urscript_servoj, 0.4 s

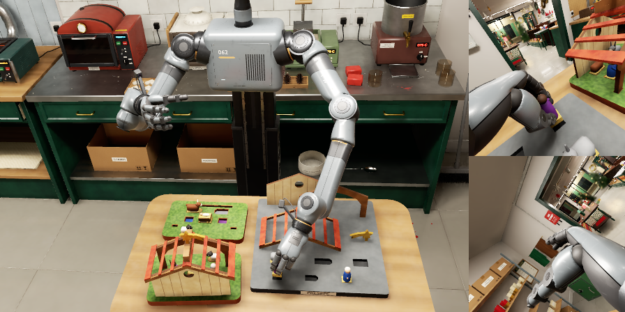R joints 27 31 0 99 -85 35 -137, 614 -105 603, 12 98 17, 98 -15 13, 96, tips 17 -13 122, 29 106 123, 6 107 125, -18 107 121. L joints 52 44 -88 53 -13 6 118, 707 177 79, 11 -32 -94, -96 20 -18, 16, tips 16 -28 123, 25 -61 125, 6 -61 124, -13 -40 60. Torso joints 867. Base. Camera 1660 284 1251, -78 -18 -60, -17 98 -7
servoj([0.4782, 0.5405, 0.0012, 1.7334, -1.4772, 0.6126, -2.3911]) # right
rq_move(0) # right
set_thumb([0.017, -0.013, 0.122]) # right
set_index([0.029, 0.106, 0.123]) # right
set_middle([0.006, 0.107, 0.125]) # right
set_ring([-0.018, 0.107, 0.121]) # right
servoj([0.9075, 0.7593, -1.5291, 0.9322, -0.2274, 0.1077, 2.0615]) # left
rq_move(212) # left
set_thumb([0.016, -0.028, 0.123]) # left
set_index([0.025, -0.061, 0.125]) # left
set_middle([0.006, -0.061, 0.124]) # left
set_ring([-0.013, -0.040, 0.060]) # left
set_torso([0.867])
set_base([0.000, 0.000, 0.0000])

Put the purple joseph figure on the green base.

servoj([0.4776, 0.5411, 0.0015, 1.7345, -1.4776, 0.6125, -2.3900]) # right
servoj([0.9134, 0.7664, -1.5362, 0.9457, -0.2274, 0.1030, 2.0689]) # left
rq_move(252) # left
set_thumb([0.018, -0.042, 0.120]) # left
set_index([0.024, -0.053, 0.122]) # left
set_middle([0.006, -0.056, 0.122]) # left
set_ring([-0.013, -0.041, 0.058]) # left
